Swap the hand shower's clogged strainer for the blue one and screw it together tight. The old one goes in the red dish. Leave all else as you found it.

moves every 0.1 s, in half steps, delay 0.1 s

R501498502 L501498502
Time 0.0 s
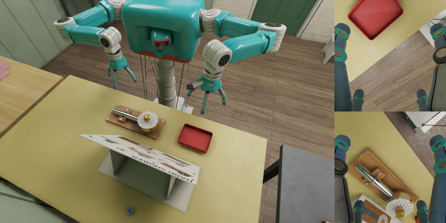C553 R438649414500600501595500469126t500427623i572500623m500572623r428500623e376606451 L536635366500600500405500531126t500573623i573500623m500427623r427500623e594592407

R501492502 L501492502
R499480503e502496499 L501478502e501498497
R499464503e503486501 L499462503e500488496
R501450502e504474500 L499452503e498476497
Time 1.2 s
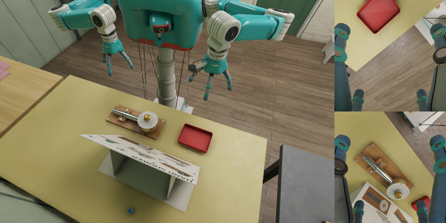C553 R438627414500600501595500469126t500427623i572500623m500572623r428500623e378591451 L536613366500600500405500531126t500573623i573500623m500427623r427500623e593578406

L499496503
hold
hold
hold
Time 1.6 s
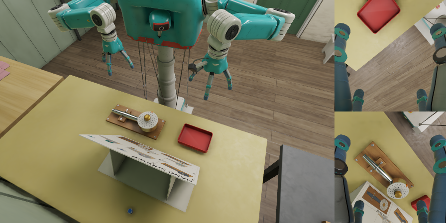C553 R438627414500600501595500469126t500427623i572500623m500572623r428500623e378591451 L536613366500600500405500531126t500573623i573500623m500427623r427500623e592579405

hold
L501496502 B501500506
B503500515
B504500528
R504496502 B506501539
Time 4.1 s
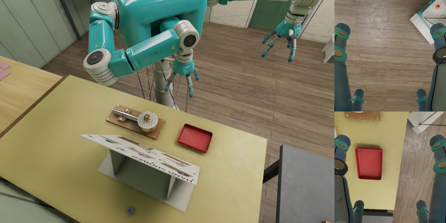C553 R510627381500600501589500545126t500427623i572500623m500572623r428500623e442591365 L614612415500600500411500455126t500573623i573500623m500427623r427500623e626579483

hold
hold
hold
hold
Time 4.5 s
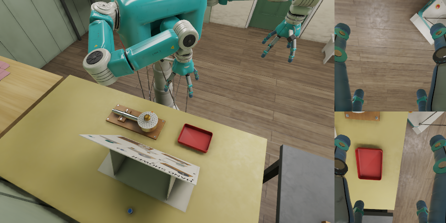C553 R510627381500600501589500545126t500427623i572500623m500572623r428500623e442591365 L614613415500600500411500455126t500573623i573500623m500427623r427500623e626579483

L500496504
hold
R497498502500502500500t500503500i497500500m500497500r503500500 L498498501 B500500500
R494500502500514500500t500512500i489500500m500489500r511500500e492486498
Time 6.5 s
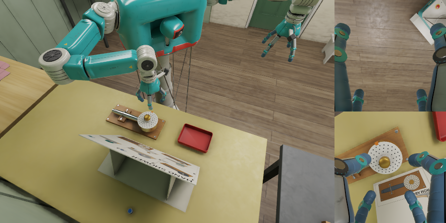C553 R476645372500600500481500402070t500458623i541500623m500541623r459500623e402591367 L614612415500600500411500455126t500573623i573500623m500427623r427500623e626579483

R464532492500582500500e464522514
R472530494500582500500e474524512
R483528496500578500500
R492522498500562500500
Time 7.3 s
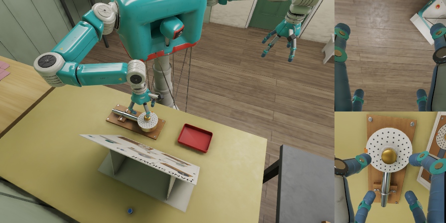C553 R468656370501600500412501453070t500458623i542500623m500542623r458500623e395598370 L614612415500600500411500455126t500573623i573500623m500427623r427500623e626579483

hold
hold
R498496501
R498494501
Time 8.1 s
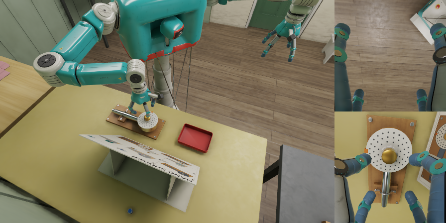C553 R468655370501600500412501453070t500458623i542500623m500542623r458500623e395598370 L614612415500600500411500455126t500573623i573500623m500427623r427500623e626579483

R501508502t500512500i488500500m500488500r512500500
R503512501500506500500t500512500i488500500r512500500
R503516501500506500500t500511500i488500500m500488500r512500500
R504522502500506500500t500511497i484500495m500484495r516500495
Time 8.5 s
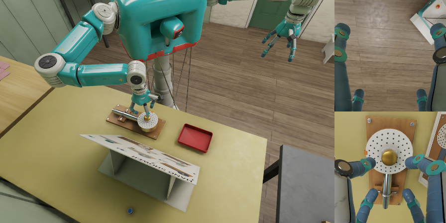C553 R469658370500600500410501457050t500469623i532500623m500532623r468500623e396599370 L614612415500600500411500455126t500573623i573500623m500427623r427500623e626579483

R506526501498506501500t500502500i497500500m500498500r503500500 L499498503
R506526501500508500500t500510497i486500495m500487496r514500495
R506526501500508500500t500520491i474500486m500474487r526500486
R504522502500506500500t500497501i504500502m500504502r496500502
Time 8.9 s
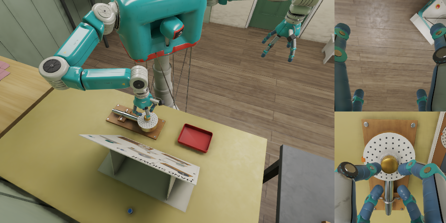C553 R470664370500600500408500462027t500479621i518500620m500519620r482500620e397604370 L614612415500600500411500455126t500573623i573500623m500427623r427500623e626579483

R501518502500506500500i514500506r486500506
R498514501500506500500
R498510501
R501512502
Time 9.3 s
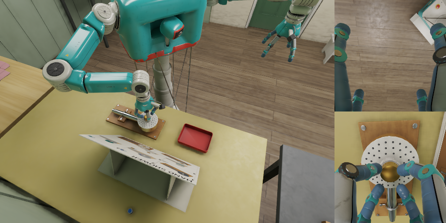C553 R470668370500600500406500466038t500474623i525500623m500525623r475500623e398606370 L614612415500600500411500455126t500573623i573500623m500427623r427500623e626579483

R501514502i501500500r499500500
R498512501
R498510501
hold
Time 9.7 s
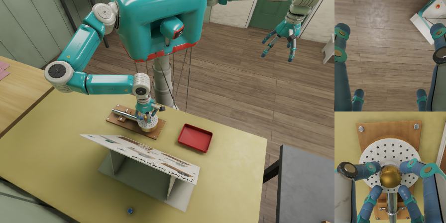C553 R470672370500600500406500466040t500473623i526500623m500527623r474500623e398608370 L614612415500600500411500455126t500573623i573500623m500427623r427500623e626579483

hold
hold
Rt500504500i495500500m500495500r505500500
hold
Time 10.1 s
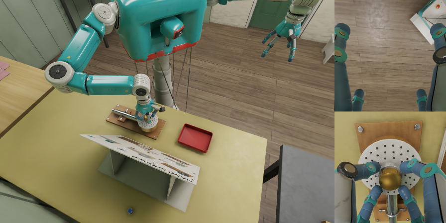C553 R470672370500600500406500466040t500473623i526500623m500527623r474500623e398608370 L614612415500600500411500455126t500573623i573500623m500427623r427500623e626579483

Rt500504500i495500500m500495500r505500500
R499496503500494500500t500504500i495500500m500495500r505500500
R499496503500472500500t500504500i495500500m500495500r505500500
R499498503500444500500t500504500i497500500m500494500r505500500
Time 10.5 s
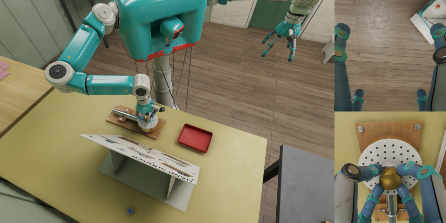C553 R470672370500600500408500461029t500479623i521500624m500521624r479500623e398607370 L614612415500600500411500455126t500573623i573500623m500427623r427500623e626579483

R501498502500416500500t500505500i499500499m500500499r501500499
R500496500500398500500t500506497i488500494m500488494r511500494e501480494
R500496500500392500500t500513493i477500487m500477487r522500488
R500496500500388500500t500515491i474500485m500473485r526500485
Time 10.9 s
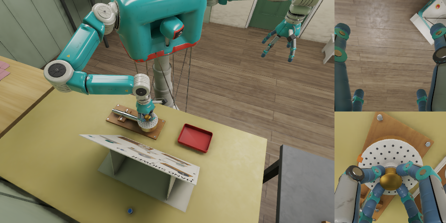C553 R470672370500600500451500413025t500481623i519500623m500519623r481500623e399604369 L614612415500600500411500455126t500573623i573500623m500427623r427500623e626579483

R501494502500388500500t500516491i474500485m500474484r526500485
R501494502500388500500t500513493i478500489m500478488r522500488e504482495
R501494502500390500500t500512494i480500490m500479489r520500489
R501494502500390500500t500513493i479500489m500478488r522500488
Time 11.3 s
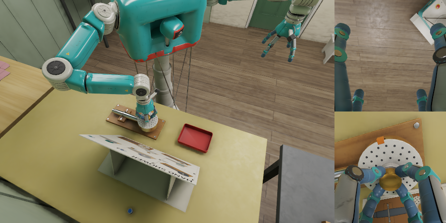C553 R470672370500600500533500406023t500482622i518500623m500519623r482500623e399601369 L614612415500600500411500455126t500573623i573500623m500427623r427500623e626579483

R501494502500388500500t500515492i476500486m500475486r524500486
R501494502500388500500t500517491i473500484m500473484r527500484e504478495
R501494502498388501500t500518490i472500483m500472483r528500483
R501494502498388501500t500515492i476500486m500475486r524500486
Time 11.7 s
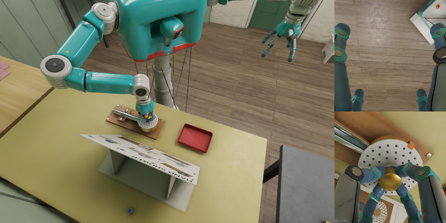C553 R470672370500600500593500463023t500482622i518500623m500518623r482500623e400597368 L614612415500600500411500455126t500573623i573500623m500427623r427500623e626579483

R501494502500388500500t500516491i475500485m500475485r525500485
R501494502501388502500t500518490i472500483m500472483r528500483
R501494502499388503500
R501494502498388501500
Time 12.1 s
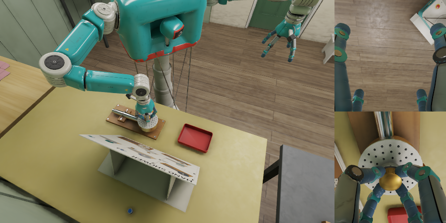C553 R470672370500600500589500545023t500482622i518500623m500518623r482500623e401595367 L614612415500600500411500455126t500573623i573500623m500427623r427500623e626579483

R499494503500388500500e505482497
R499492503500388500500
R499494503500388500500
R499494503500390500500
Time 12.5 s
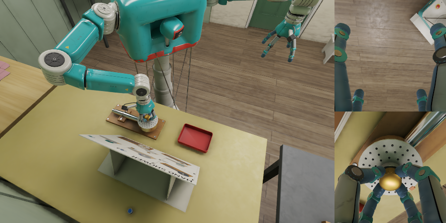C553 R470672370500600500525500597023t500482622i518500623m500518623r482500623e402592367 L614613415500600500411500455126t500573623i573500623m500427623r427500623e626579483

R499492503498390501500
R501492502498388501500
R501494502500388500500e508482497
R499492503500388500500
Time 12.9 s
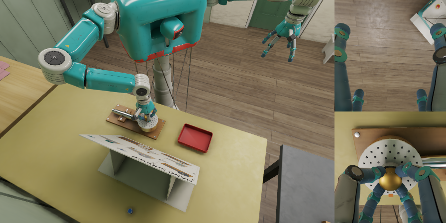C553 R470672370500600500444500583023t500482622i518500623m500518623r482500623e403590366 L614612415500600500411500455126t500573623i573500623m500427623r427500623e626579483

R499492503498388501500
R501494502498396501500t500514492i478500488m500478488r521500488
R501494502500434500500t500505498i492500497m500492497r508500497
R501492502500476500500t500499500i501500500m500501500r499500500
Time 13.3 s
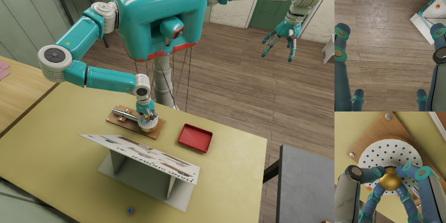C553 R470672370500600500402500520023t500482622i519500623m500519623r482500623e404588366 L614613415500600500411500455126t500573623i573500623m500427623r427500623e626579483

R499494503500494500500t500498500i502500500m500502500r498500500
Rt500497500i503500500m500502500r497500500
Rt500496499i503500499m500503499r497500499
Rt500494500i506500499m500506499r494500500
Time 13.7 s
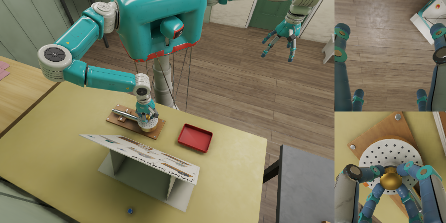C553 R470672370500600500401500514030t500479623i522500623m500522624r479500623e404588366 L614613415500600500411500455126t500573623i573500623m500427623r427500623e626579483

Ri505500500
Rt500497501r496500500
R498498501500518500500
R498498501499564498500
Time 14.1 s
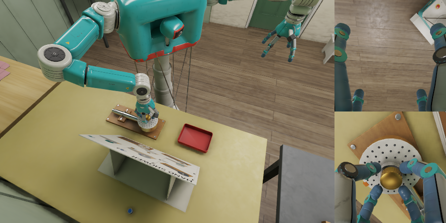C553 R470672370500600500401500516040t500474623i527500623m500527623r474500623e404588366 L614612415500600500411500455126t500573623i573500623m500427623r427500623e626579483

R498498501499602498500
R498498501500614500500
R500498500500614500500e500508500
R501496502499614498500
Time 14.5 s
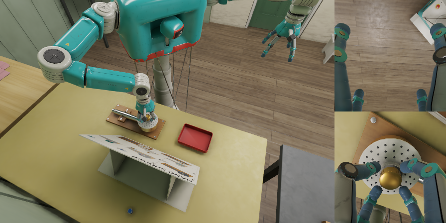C553 R470672370500600500438500579041t500473623i527500623m500528623r473500623e403590366 L614612415500600500411500455126t500573623i573500623m500427623r427500623e626579483

R499496503499616498500
R497498502502618499500
R498498501502616499500
R498498501500616500500e498510501
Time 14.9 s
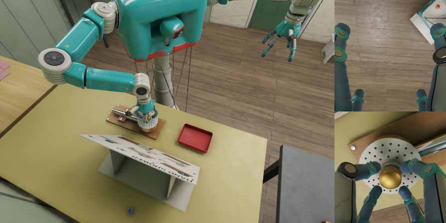C553 R470672370500600500522500598041t500473623i527500623m500528623r473500623e401593367 L614612415500600500411500455126t500573623i573500623m500427623r427500623e626579483

R501498502500614500500
R501498502499616498500
R499496503499616498500
R498496501500616500500e498506501
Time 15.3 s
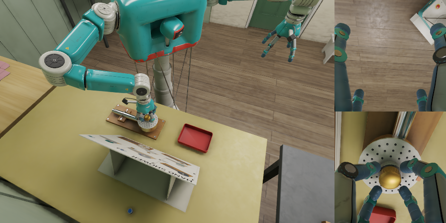C553 R470672370500600500589500545041t500473623i527500623m500528623r473500623e401596367 L614612415500600500411500455126t500573623i573500623m500427623r427500623e626579483

R498498501500614500500
R501498502499616498500
R499498503499616498500
R498498501502614499500
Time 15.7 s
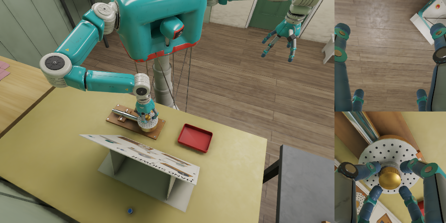C553 R470672370500600500592500460041t500473623i527500623m500528623r473500623e400598368 L614613415500600500411500455126t500573623i573500623m500427623r427500623e626579483

R498498501502614499500
R498498501500616500500e497508502
R498496501497616499500
R500496500499616498500
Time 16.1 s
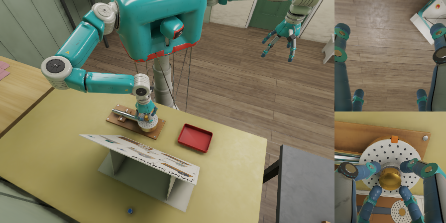C553 R470672370500600500528500404041t500473623i527500623m500528623r473500623e399601369 L614612415500600500411500455126t500573623i573500623m500427623r427500623e626579483

R499498503499614498500
R499498503500616500500
R499498503500614500500
R498498501499616498500e498512504
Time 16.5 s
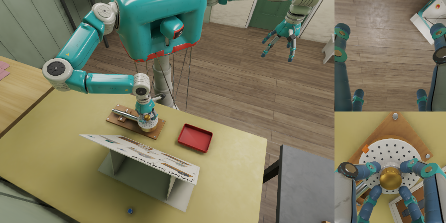C553 R470672370500600500444500417041t500473623i527500623m500528623r473500623e398605370 L614612415500600500411500455126t500573623i573500623m500427623r427500623e626579483

R498498501499596498500t500505500i495500500m500496500r504500500
R498498501500550500500
Rt500505500i495500500m500496500r504500500
Rt500505500i495500500m500496500r504500500
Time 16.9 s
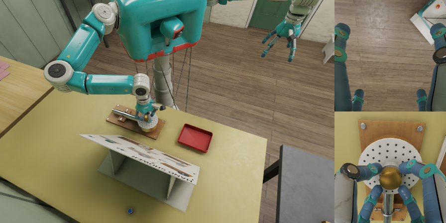C553 R470672370500600500409500459034t500478623i523500623m500525623r476500623e398607370 L614612415500600500411500455126t500573623i573500623m500427623r427500623e626579483

R501496502500482500500t500505500i495500500m500496500r504500500
R501496502500436500500t500501500i495500500m500496500r504500500
R498498501500398500500i500500499m500496500r504500500
R498498501500386500500t500504499i496500498m500497499r503500499
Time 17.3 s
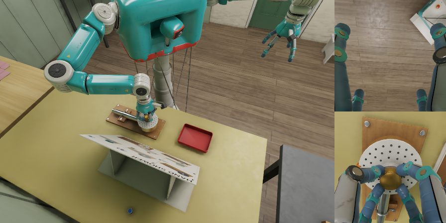C553 R470672370500600500426500432028t500480624i520500624m500522623r479500623e398605370 L614612415500600500411500455126t500573623i573500623m500427623r427500623e626579483

R499496503500382500500t500510496i488500495m500490496r510500495e504480495
R499496503500382500500t500514493i481500491m500484492r517500491
R498496501500384500500t500515493i480500490m500482491r519500490
R500494500500384500500t500514493m500482491
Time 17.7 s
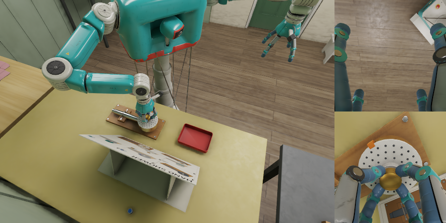C553 R470672370500600500506500400024t500482623i519500623m500520623r481500622e399602369 L614612415500600500411500455126t500573623i573500623m500427623r427500623e626579483

R500494500499384503500
R500494500498384501500e508480495
R500494500500382500500
R501494502500382500500
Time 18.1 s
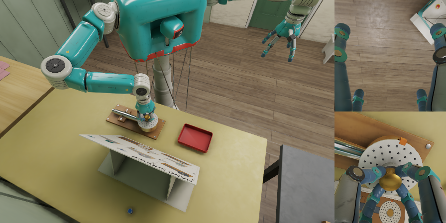C553 R470672370500600500581500442024t500482623i518500623m500519622r481500622e400598368 L614613415500600500411500455126t500573623i573500623m500427623r427500623e626579483

R501494502500382500500
R501494502498382501500
R501494502498384501500
R501494502500382500500e510484496
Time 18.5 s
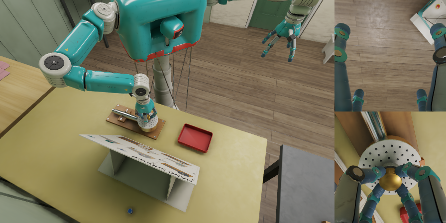C553 R470672370500600500596500527024t500482623i518500623m500519622r481500622e400596368 L614612415500600500411500455126t500573623i573500623m500427623r427500623e626579483

R501494502501384502500
R502494503498382501500
R502494503500382500500
R502494503500382500500
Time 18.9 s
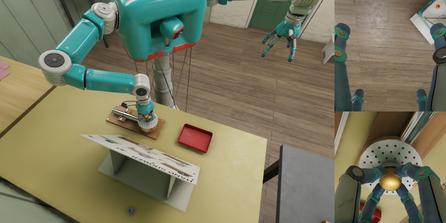C553 R470672370500600500540500592024t500482623i519500623m500519622r481500622e402593367 L614612415500600500411500455126t500573623i573500623m500427623r427500623e626579483

R502494503500382500500e510480496
R502494503500384500500
R500492504500384500500
R500492504500382500500
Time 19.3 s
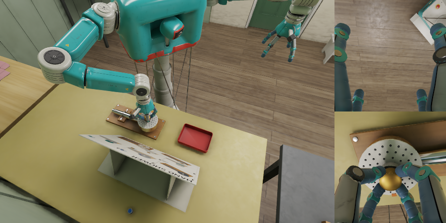C553 R470672370500600500454500589024t500482623i519500623m500519622r481500622e403590366 L614612415500600500411500455126t500573623i573500623m500427623r427500623e626579483

R500494504500382500500
R500494504500384500500
R499492503500400500500t500508496i488499495m500489495r511499495
R499494503500446500500t500501499i498500499m500498499r502500499
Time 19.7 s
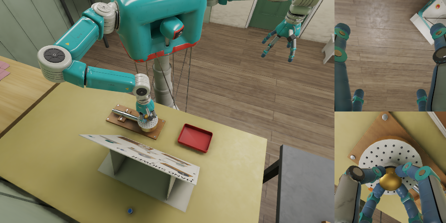C553 R470672370500600500402500522024t500482623i519500623m500520622r481500622e404588366 L614612415500600500411500455126t500573623i573500623m500427623r427500623e626579483

R499494503500482500500t500499500i501500500m500501500r499500500
Rt500498500i502500500m500502500r498500500
Rt500497500i503500500m500503500r497500500
Rt500493500i506500500m500506500r494500500
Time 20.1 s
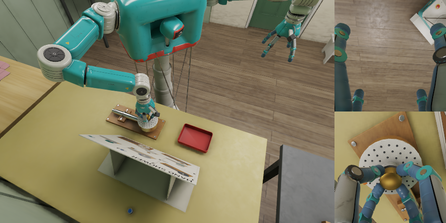C553 R470672370500600500400500506029t500480623i521500623m500522623r479500623e404588366 L614612415500600500411500455126t500573623i573500623m500427623r427500623e626579483

Rm500506500
Rm500503500
hold
R498498501500532500500
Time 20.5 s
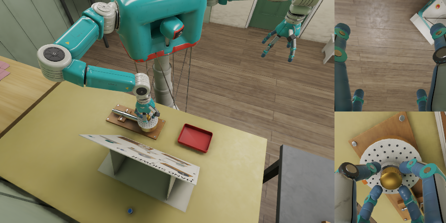C553 R470671370500600500400500506040t500473623i527500624m500527623r474500623e404588366 L614612415500600500411500455126t500573623i573500623m500427623r427500623e626579483

R498498501500580500500e500502500
R498498501500608500500
R501496502499616498500
R499498503499618498500
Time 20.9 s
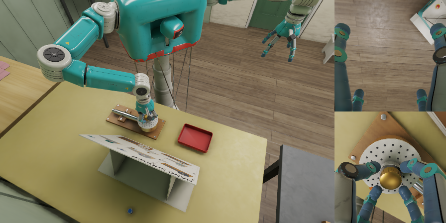C553 R470671370500600500422500562041t500473623i527500624m500527623r473500623e403589366 L614612415500600500411500455126t500573623i573500623m500427623r427500623e626579483

R498498501500618500500
R498496501500618500500
R499498503500616500500e500506500
R499498503499618498500
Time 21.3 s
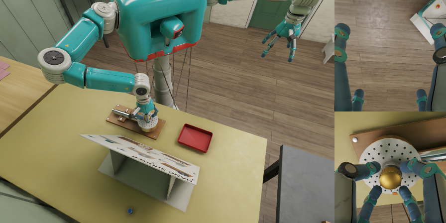C553 R470671370500600500500500600041t500473623i527500624m500527623r473500623e402592367 L614613415500600500411500455126t500573623i573500623m500427623r427500623e626579483

R500498500499616498500
R498498501500616500500
R498496501502618499500
R501496502501616497500
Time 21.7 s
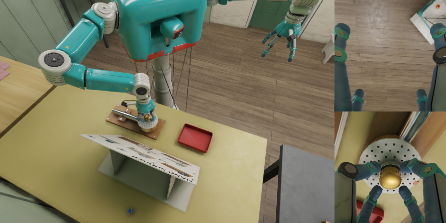C553 R470671370500600500578500562041t500473623i527500624m500527623r473500623e401595367 L614612415500600500411500455126t500573623i573500623m500427623r427500623e626579483

R498498501500616500500
R499498503500618500500e498508501
R501498502499618498500
R499498503499616498500
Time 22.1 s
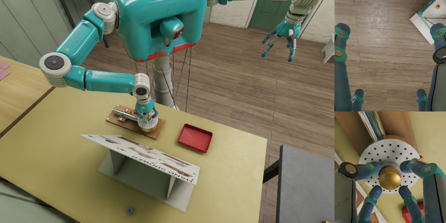C553 R470671370500600500598500478041t500473623i527500624m500527623r473500623e400597368 L614612415500600500411500455126t500573623i573500623m500427623r427500623e626579483

R497498502500616500500
R500496500500618500500
R500498500500618500500e497512502
R498498501499618498500
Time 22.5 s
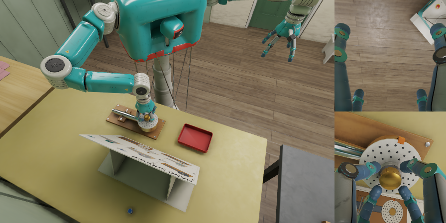C553 R470671370500600500545500411041t500473623i527500624m500527623r473500623e400601368 L614612415500600500411500455126t500573623i573500623m500427623r427500623e626579483

R498498501499618498500
R499498503499616498500
R499498503499618498500e498514504
R499496503499618498500
